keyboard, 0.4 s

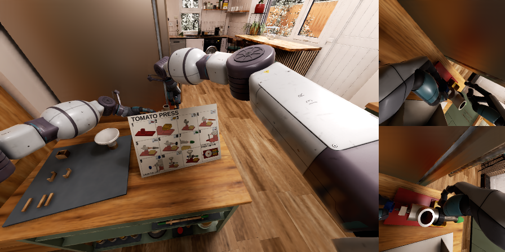R -85 445 686, 12 88 -47, 30 42 86, 0, tips 44 96 117, 41 136 150, 8 50 80. L -236 468 661, 100 2 7, 4 -93 -37, 12, tips 22 -35 153, 23 -80 154, 9 -56 79. Base. Head -10 41. Camera 593, 0 65 76, 100 0 0

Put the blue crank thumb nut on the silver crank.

L> d6 f1 x12
